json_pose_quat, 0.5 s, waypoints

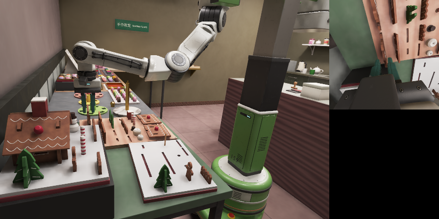R 899 64 132, 0 0 -100, -100 0 0, 21. Base. Camera 927 888 404, -38 -87 -31, -92 38 7
{"arm": {"position": [0.899, 0.064, 0.132], "rotation": [0.001, 0.707, -0.707, -0.002], "gripper": 0.021}, "base": [0.000, 0.000, 0.000]}

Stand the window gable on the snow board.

{"arm": {"position": [0.899, 0.064, 0.089], "rotation": [0.000, 0.707, -0.708, -0.001]}}
